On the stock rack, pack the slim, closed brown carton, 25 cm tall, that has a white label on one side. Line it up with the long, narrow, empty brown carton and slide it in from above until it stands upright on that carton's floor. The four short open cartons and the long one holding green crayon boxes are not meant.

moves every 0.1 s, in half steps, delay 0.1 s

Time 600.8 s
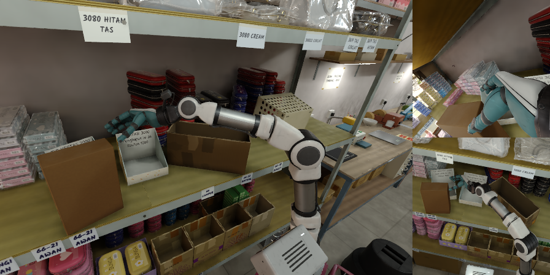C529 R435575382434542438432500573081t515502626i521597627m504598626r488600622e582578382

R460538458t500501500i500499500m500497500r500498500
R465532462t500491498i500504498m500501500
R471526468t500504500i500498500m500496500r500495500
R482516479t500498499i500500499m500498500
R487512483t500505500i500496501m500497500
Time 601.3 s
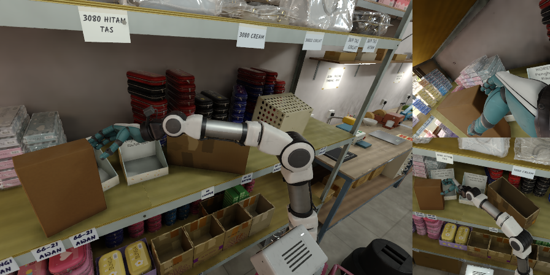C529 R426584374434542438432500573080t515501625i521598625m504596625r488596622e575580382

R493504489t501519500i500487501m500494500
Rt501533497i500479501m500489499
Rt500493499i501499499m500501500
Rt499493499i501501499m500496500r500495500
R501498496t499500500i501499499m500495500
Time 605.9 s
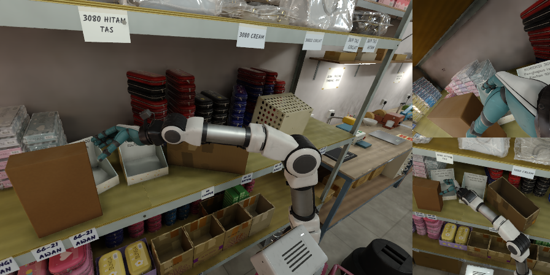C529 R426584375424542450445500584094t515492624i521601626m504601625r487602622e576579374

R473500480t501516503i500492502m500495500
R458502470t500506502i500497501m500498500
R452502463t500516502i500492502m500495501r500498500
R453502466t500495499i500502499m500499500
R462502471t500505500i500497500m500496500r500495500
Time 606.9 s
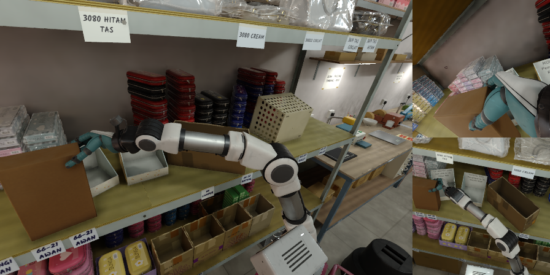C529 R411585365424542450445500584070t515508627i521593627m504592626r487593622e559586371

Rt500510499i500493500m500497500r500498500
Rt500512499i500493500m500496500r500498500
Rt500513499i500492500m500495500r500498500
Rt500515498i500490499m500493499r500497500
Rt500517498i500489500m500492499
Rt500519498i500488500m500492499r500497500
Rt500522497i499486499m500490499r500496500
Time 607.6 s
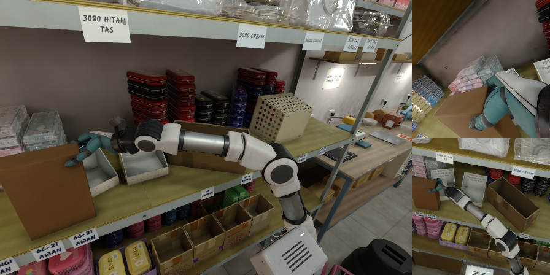C529 R410585365424542450445500584064t515510626i521589626m504589625r488590622e559586371

R504494499t500523496i499485499
R504488499t500525496m500489499
R504478499t501528495i500484499m500488499r500496500
R504460499t502530495i500482499m501487499
R504448499t503532494
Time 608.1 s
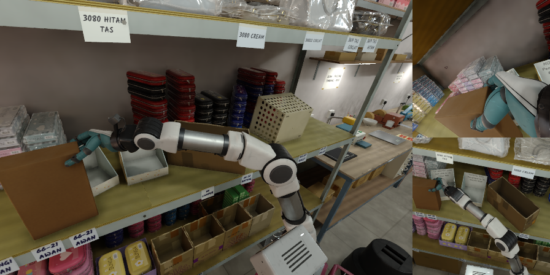C529 R410582365424543450445500584063t513509625i520587626m503588625r487589621e558586371

R504452499
R505466498t505535493i500482498r500495500
R505478498
Rt507537493i500481498m501487499
R503492499499500504500
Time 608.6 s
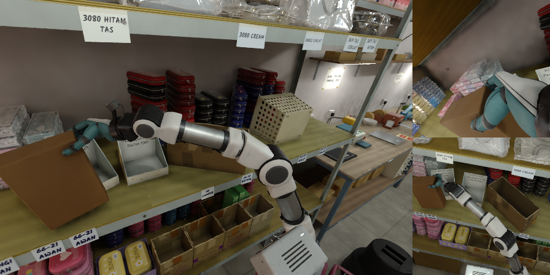C529 R410576365425543450445500584063t513509625i520586626m504587625r487588621e556588371

hold
hold
hold
hold
hold
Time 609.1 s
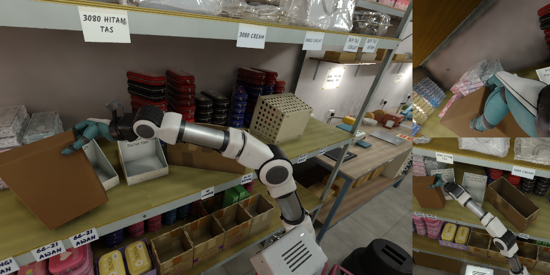C529 R410575365424542450445500584063t514509625i520586626m504587625r487588621e556587371

R504492499
hold
hold
R504494499
hold
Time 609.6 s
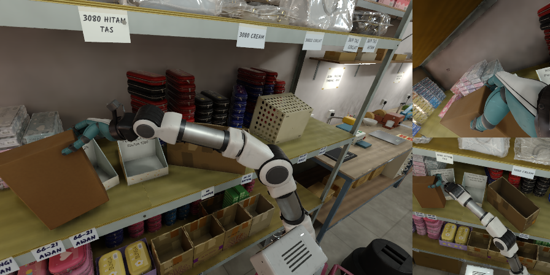C529 R410575365424542450445500584063t514509625i520586626m504587625r487588621e556587371

R509490505499502502500
R519484511499504502500
R537476522499508504500
R553470534499514504500t506537492
R568464546498518506500
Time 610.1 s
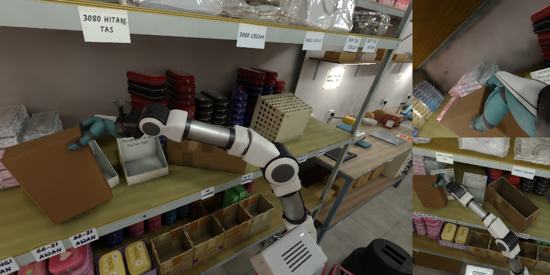C529 R415573369422541454449500586063t514509625i520586626m504587625r487588621e560585371

R579460552495518509500
R588458556494520511500
R591458554497520509500
R590458552497518509500
R590460552496518511500
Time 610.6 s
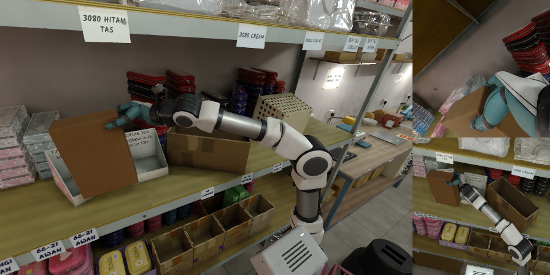C529 R439562386411533469467500594063t515509625i520586626m504587625r487588621e586576371

R590460550498518512500
R592460551498518512500
R591458548498518512500
R591456548498518510500
R589454547499518508500
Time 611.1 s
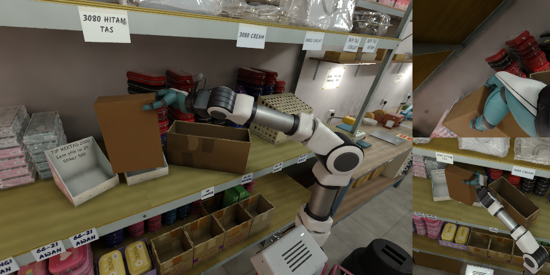C529 R460553399405525482481499598063t515509625i520586626m504587625r487588621e603574373

R587450549501518504500
R584450550501518503500
R584454550501518503500
R588454551501516503500
R587460553501516503500
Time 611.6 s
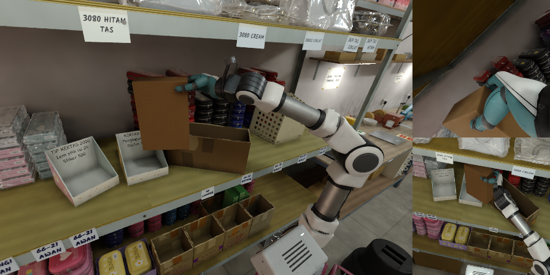C529 R484541414403523498498499600063t515509625i520586626m504587625r487587621e618575374

R586462557501516503500
R581462559502514501500
R577460562504512501500
R576460566503510503500e526506511
R570468564501508503500e524506515
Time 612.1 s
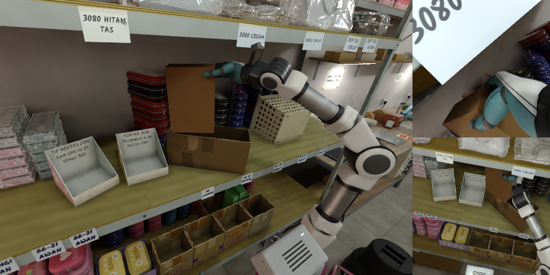C529 R506532432403523511511497599063t515509625i520586626m504587625r487587621e628576374

R560478556501506503500e519506511
R549492546499506502500e523506506
R542510537
R531534526499502504500
R526554516497502503500
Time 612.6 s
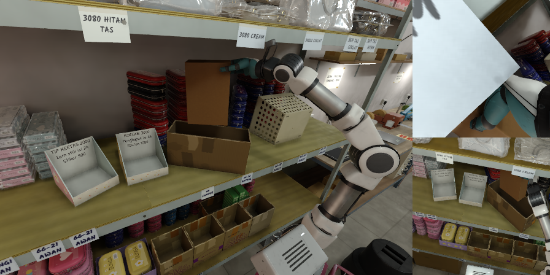C529 R520532447404523515515497599063t515509625i520586626m504587625r487587621e635578377

R520570509497502503500
R513578505
R506580500497500503500e534512483
R503580499e527510484
R501578498
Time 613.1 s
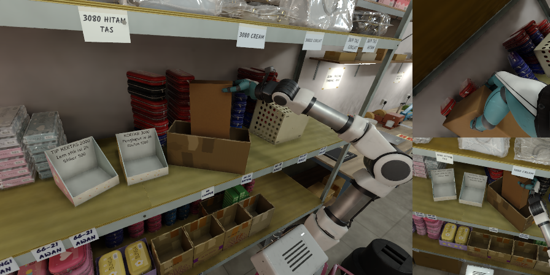C529 R524553450404522516516501599063t514509625i520586626m504587625r487587621e646581372

R503578497
R504572495
R504562495
R499550496e499502480
R501536496e498500487
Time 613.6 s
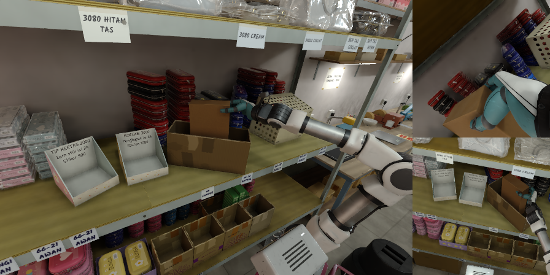C529 R524574450404522516516501599063t514509625i520586626m504587625r487587621e649583364

R501518496e497500490
R501504496e496500494
Re497500497
hold
hold
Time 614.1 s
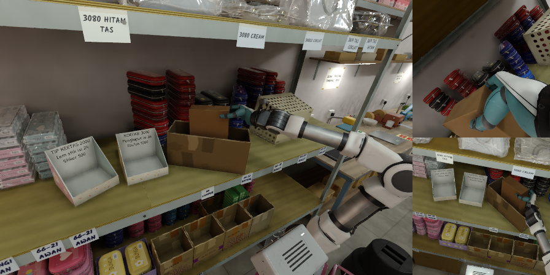C529 R524578450404523515516501599063t514509625i520586626m504587625r487588621e649583362

hold
hold
R498494493
hold
hold
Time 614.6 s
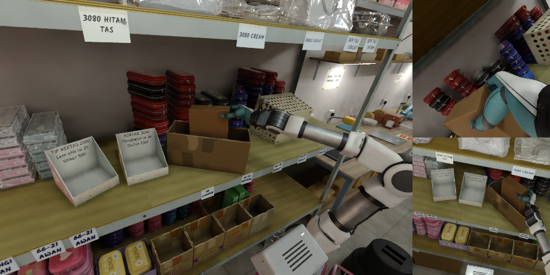C529 R524578450404523515516501599063t514509625i520586626m504587625r487587621e649583362

Rt504537492i501480498m500487498r500495500
hold
R501496496
R504506495501500504500
R506518496502500507500
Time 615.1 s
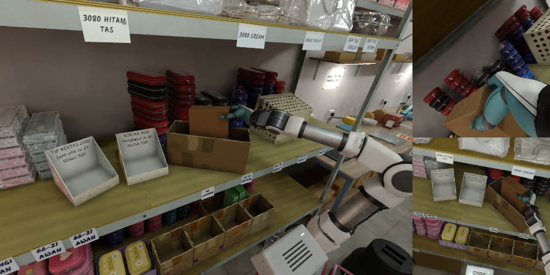C529 R524578450404522515516501599062t514509625i520586626m503586624r487587621e648583362

R506520496502500507500
R507516494
R506510496501500504500
R504508495
hold
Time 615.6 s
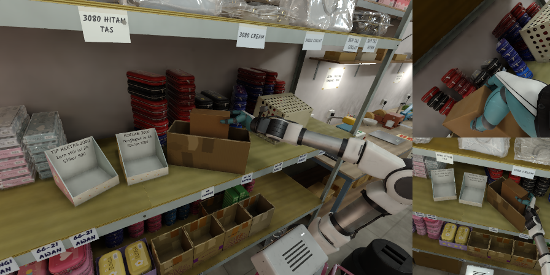C529 R525584450403519516516501599062t514509625i521586626m503586624r487587621e646583355

R499498496
hold
hold
R501494496
hold
hold
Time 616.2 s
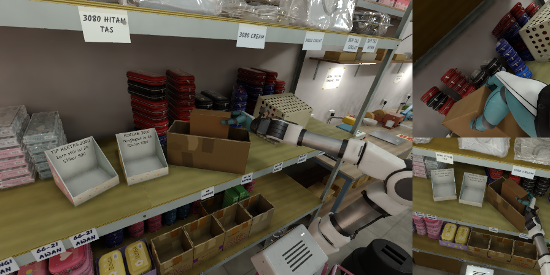C529 R526584450403519516516501599062t514509625i521586626m503586624r487587621e646583354

hold
R499496496500500500500t503524497i500489499m501493499r500497500
Rt501504500i500498500m500499500r500499500
R499496497t500498500i500502500m500502500r500502500
Rt500497500i500504500m500503500r500504500
Rt501491499i500508500m500508500r500508500
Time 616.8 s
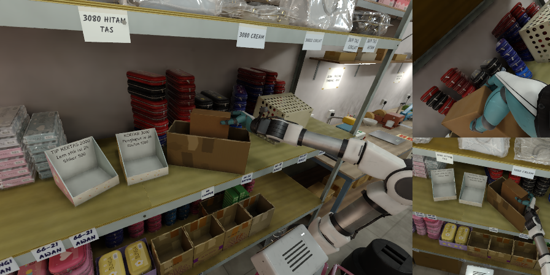C529 R525584450403520516516501599067t514506625i520588626m503588624r487588621e646583355

Rt501491500i500510500m500508501
Rt501494500i500505500m501504501r500503500
R499498496t501499500i500499500m501500501
R502496494t501491499i500508499m501509501r500511500
R508492495t500491499m500510500
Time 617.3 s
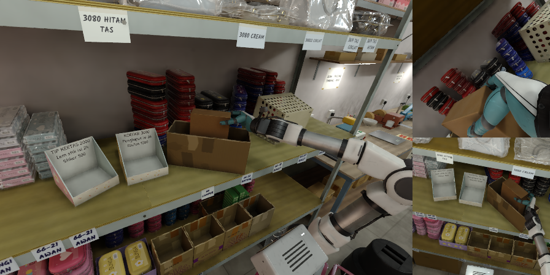C529 R525584450403519516516501599083t515498624i521595626m504595625r487595621e646583354

R519486494m500509500
R535476492
R552466487
R565458485
R573454482
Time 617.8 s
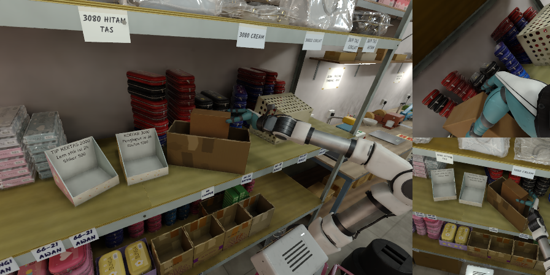C529 R532580448403519516516501599096t515489623i521603625m504605626r487606621e655587358

R577454475e581548530
R576460466
R575468457
R567476450
R557482455e548542498
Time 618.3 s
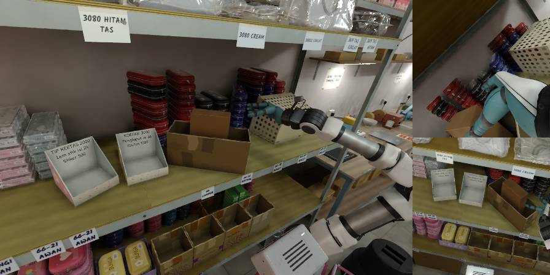C529 R553570442403519516516501599096t515489623i521603625m504605626r487606621e675599362

R543486463
R529490474
R515494482
hold
hold
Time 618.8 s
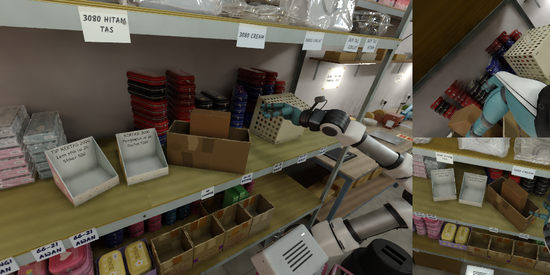C529 R564567434403519516516501599096t515489623i521603625m504605626r487606621e684607361

R499496496
hold
hold
hold
hold
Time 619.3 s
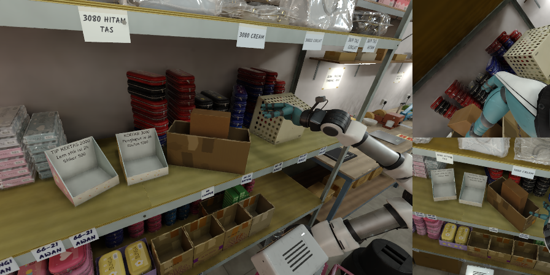C529 R564567434403519516516501599096t515489623i521603625m504605626r487606621e684607361

hold
hold
hold
hold
hold
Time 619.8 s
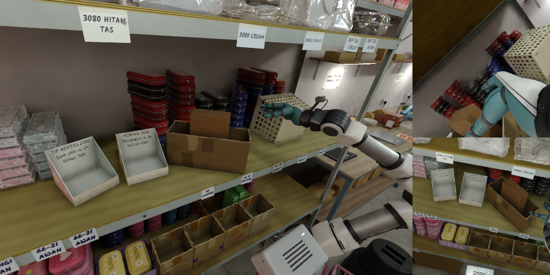C529 R564567434403519516516501599096t515489623i521603625m504605626r487606621e684607361

done
